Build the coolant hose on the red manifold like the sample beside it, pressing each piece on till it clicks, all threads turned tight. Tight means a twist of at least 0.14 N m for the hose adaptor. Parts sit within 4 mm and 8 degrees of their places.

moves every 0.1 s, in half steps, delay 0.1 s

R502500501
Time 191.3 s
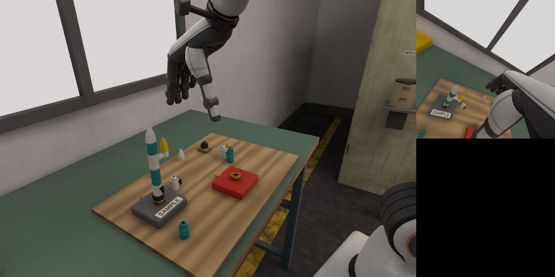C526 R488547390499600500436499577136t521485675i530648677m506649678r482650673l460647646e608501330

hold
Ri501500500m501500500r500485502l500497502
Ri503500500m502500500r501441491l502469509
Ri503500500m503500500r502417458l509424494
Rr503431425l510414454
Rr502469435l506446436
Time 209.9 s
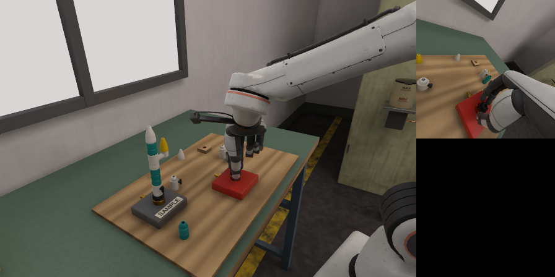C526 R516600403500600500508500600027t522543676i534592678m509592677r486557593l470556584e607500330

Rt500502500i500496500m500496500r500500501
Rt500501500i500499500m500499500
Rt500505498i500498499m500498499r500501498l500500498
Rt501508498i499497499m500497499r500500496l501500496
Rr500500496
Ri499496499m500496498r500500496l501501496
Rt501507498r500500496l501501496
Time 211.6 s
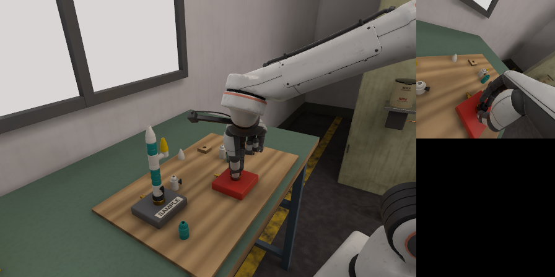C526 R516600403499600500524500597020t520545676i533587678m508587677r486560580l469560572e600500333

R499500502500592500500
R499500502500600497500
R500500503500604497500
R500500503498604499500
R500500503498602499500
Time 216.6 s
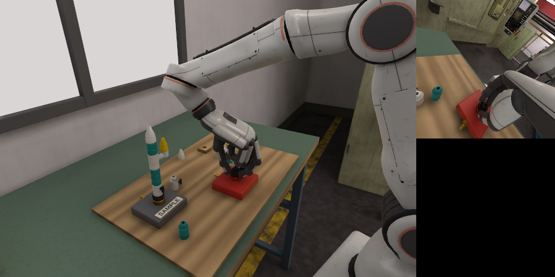C526 R516600403500600501594500466019t520546676i534587678m508587677r486560580l469559572e565507356

R500500503499562502500t499500500i500499500m500499500r500499500
R502500501499540502500t499499500i500501500m500501500
R502500501499520502500t500498500i500501500m500502500
Rt501498500i500502500m500502500
Rt500497500i500502500m500503500
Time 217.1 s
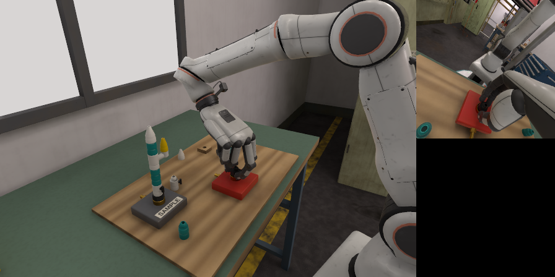C526 R515600403500600500572500430023t520545676i535590678m509589678r486559580l469559572e565508360

R503498500500490500500t500492500i499508500m500509500r500499503l501498503
R503498500500470500500t501492500r500498509l500498504
R501500498500444500500l501497508
R502500497500422500500r500499504l500499505
R502498497500408500500r500500503l501500503
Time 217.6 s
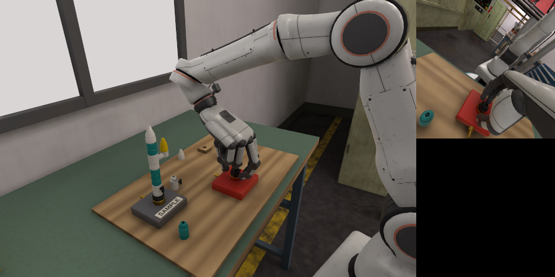C526 R515601404500600500590500456040t521536676i534598678m509598678r486557588l469556579e565507356

R501496498502400501500r500500503l501500502
R501496498502398501500l501500502
R504498498501398498500r500500503l500500502
R504498498501398498500r500500503l500500503
R503496500500396500500
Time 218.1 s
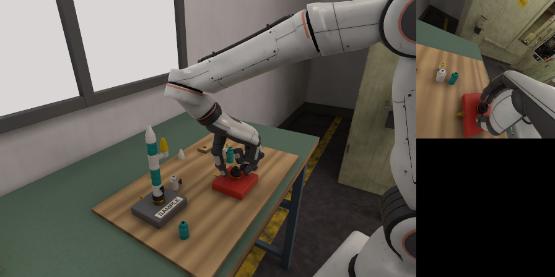C526 R516601403500600499587500549041t521535676i534598678m509598678r486557592l469556582e580501342

R503496500502402501500
R504498498500406503500l501499501
R504498498500420503500t500504500i500495500m500496500
R503498500502440501500t500509500i500489500m500490500
R503498500502460501500t500507500i500493500m500493500
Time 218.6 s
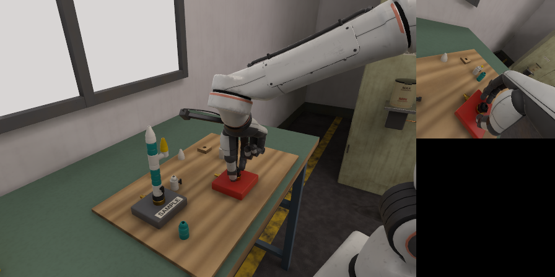C526 R516600403501600499520501598036t521538676i534595678m509596678r486557594l470555585e604500332

R503498500500482503500t501503499i500498499m500499499r500500499l500500499
Rt501507499i499497499m500498499r500500496l500500497
Rt501512497i499495498m500495498l501500496
Rt501511498r500500496l501501496
Ri500496499r500500496l501501496
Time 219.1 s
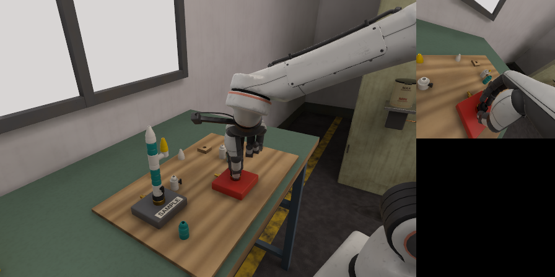C526 R516600403500600500508500600021t521545676i533588677m509588676r486557590l470555582e607500330

Rm500498500r500500496l501501496
Ri499495499r500501496
Rt501510498r499501496l500501497
R500500503500510500500i499494499m500497499r499501496l500501497
R499500502500530500500t501511497r499501496l500501497
